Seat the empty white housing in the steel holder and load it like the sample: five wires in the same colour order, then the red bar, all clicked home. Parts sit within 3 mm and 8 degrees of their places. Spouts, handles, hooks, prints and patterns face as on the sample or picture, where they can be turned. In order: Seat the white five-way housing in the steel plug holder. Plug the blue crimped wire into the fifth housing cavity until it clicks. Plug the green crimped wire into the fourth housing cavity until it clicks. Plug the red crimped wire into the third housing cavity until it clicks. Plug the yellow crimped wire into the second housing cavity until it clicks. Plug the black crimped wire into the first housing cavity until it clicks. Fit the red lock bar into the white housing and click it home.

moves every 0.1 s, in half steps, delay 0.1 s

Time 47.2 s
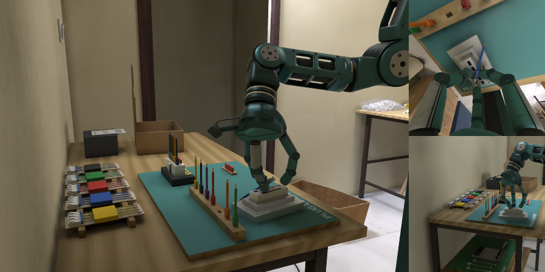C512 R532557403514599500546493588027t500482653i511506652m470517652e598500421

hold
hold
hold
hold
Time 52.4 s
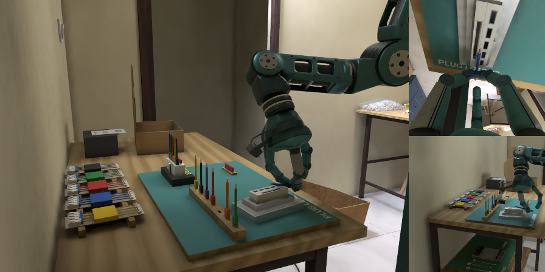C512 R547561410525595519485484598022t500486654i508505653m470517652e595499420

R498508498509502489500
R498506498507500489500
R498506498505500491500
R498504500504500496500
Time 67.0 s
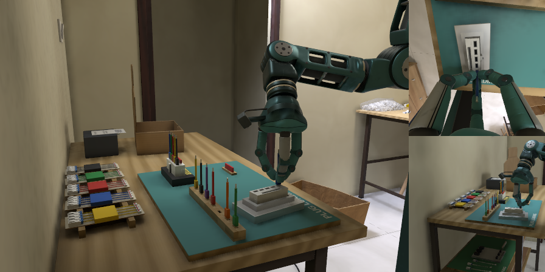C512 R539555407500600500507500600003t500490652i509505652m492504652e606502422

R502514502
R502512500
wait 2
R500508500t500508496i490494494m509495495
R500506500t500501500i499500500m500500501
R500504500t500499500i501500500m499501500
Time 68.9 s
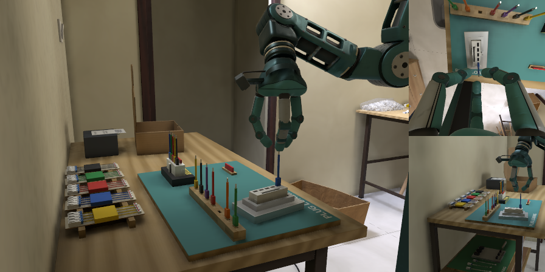C512 R534537401500600500496500600022t500480653i517510652m483510653e594499420

R438516428500464500500
R440516428498462502500
R443516431498464500500
R450518441500468500500
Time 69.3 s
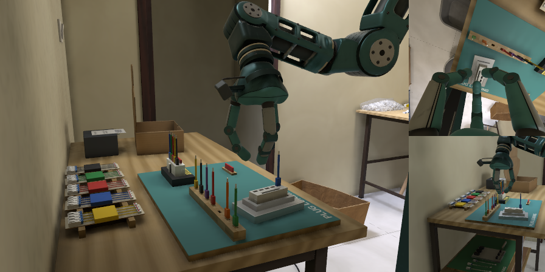C512 R521540385501600500469500595022t500480653i517510652m483510653e577491413

R461518454500476500500
R475516468498484502500
R486512483498490502500
R495508494
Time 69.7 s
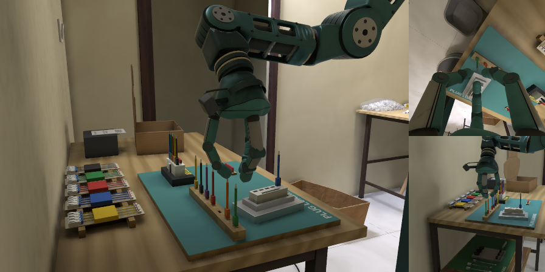C512 R514544376500600500454500589022t500480653i517510652m483510653e569485409

hold
hold
hold
R500500500
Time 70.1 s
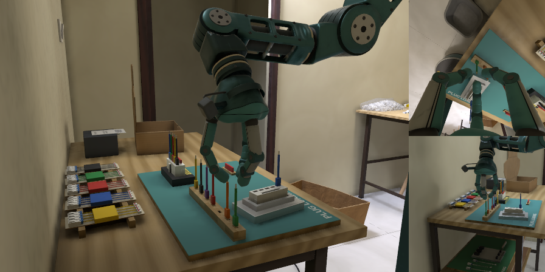C512 R513544376500600500453500588022t500480653i517510652m483510653e569485409

hold
hold
R500510500t500505500i496497500m505497500
R500520498
R500524498t500505500i495497500
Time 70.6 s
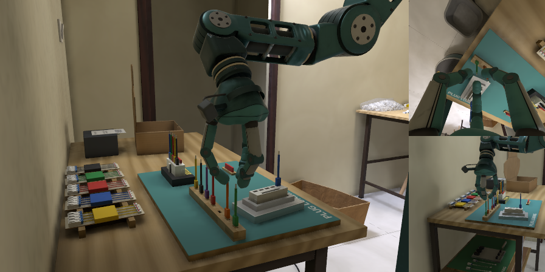C512 R513546376500600500453500588018t500483653i515509653m485509653e569485409

R500522500t500505500i495497500m505497500
R500516500t500505500i495497500m505497500
R500510500t500505500i495497500m505497500
Rt500505500i495497500m505497500
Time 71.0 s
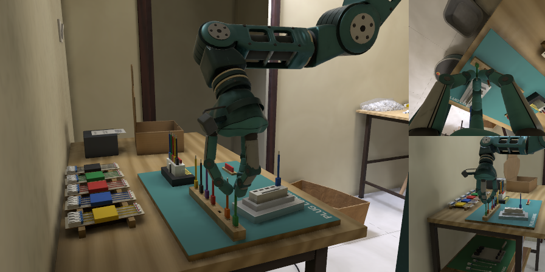C512 R513550376500600500453500588004t500490653i509505653m492505653e568484408

Rt500505500i495497500m505497500
Rt500502498i496498497m504498497
Rt500504497i493496495m507496495
R500500500t500505496m507496494
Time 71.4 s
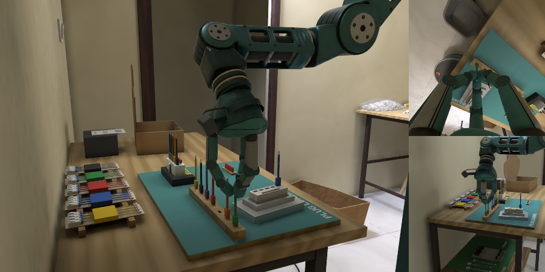C512 R513550376500600500453500588001t500491653i508504653m493504653e568484408

R500484500
R502468502500504500500
R509470509500518500500
R516480518500530500500
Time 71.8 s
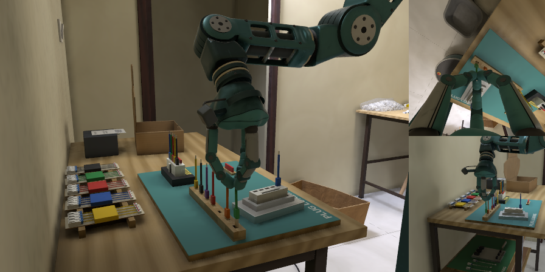C512 R514546376500600500456500590000t500491652i507504653m493504652e569485409

R520486522500536500500i493496496
R520488522500538500500
R520490522500538500500
R520492522500538500500
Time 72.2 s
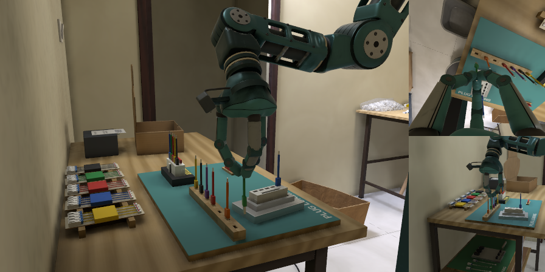C512 R518542381500600500485500599000t500491652i507504652m493504652e580492413

R520492522500538500500
R520492522500540500500
R520492522500538498500
R520492522502538498500
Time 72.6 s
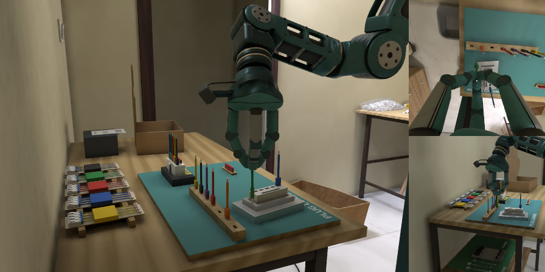C512 R523541386500600499513501599000t500491652i507504652m493504652e588497416

R518492522502538500500
R520492522500538500500
R520492522500538500500
R520492522500538500500
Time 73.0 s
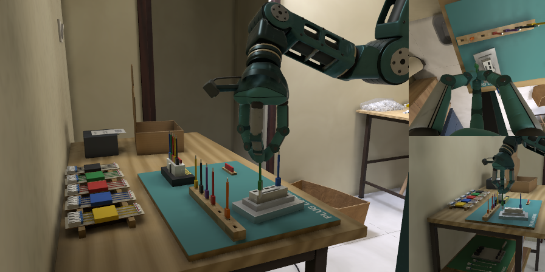C512 R527539391500600499541500591000t500491652i507504652m493504652e596500418

R521492524502538500500
R521492526502538500500
R521494526500538500500
R521496528500538500500
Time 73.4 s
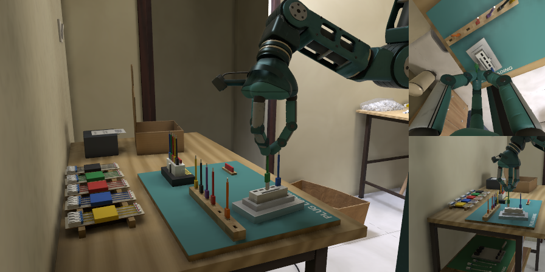C512 R531537395500600500562500578000t500491652i507504652m493504652e602501419

R521500532500536500500
R520502536500532500500
R513506531502520500500
R506508523502510500500
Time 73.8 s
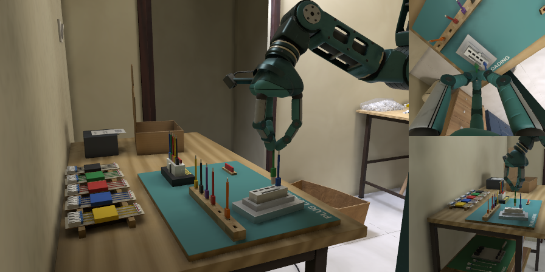C512 R535538403500600499580500560000t500491652i507504652m493504652e611502421

R503506512
hold
hold
Ri493495496m506496497
hold
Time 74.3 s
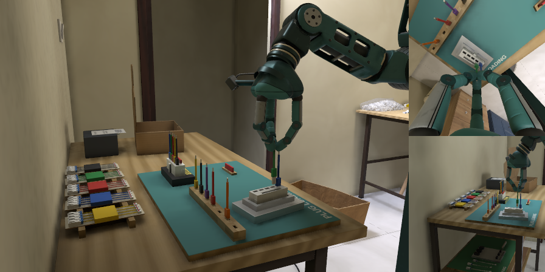C512 R536538405500600500581500558000t500491652i507504652m493504652e612502421

hold
hold
R500504500502500502500
R500508500504498504500
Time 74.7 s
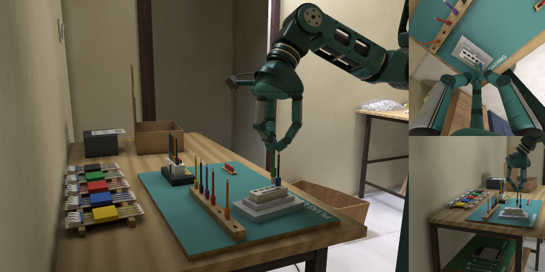C512 R536538405500600500581500558000t500491652i507504652m493504653e612502421

R500510500504498504500
R500510500
R502508500
R502508500
